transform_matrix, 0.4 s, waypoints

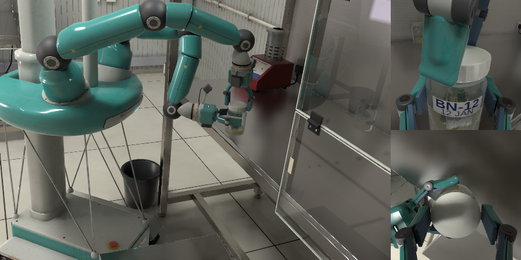R 595 77 863, 1 19 -98, 100 -9 -1, 68. L 603 79 814, 97 23 0, 23 -97 0, 66. Camera 911 -1287 1414, -29 86 -43, 93 36 9
right matrix: 0.087 0.996 0.011 0.595 0.978 -0.087 0.191 0.077 0.191 -0.006 -0.982 0.863; gripper: 0.068
left matrix: 0.000 0.228 0.974 0.603 -0.001 -0.974 0.228 0.079 1.000 -0.001 0.000 0.814; gripper: 0.066

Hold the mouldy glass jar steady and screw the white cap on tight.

right matrix: 0.088 0.996 0.005 0.595 0.996 -0.088 0.007 0.080 0.007 0.004 -1.000 0.863
left gripper: 0.045
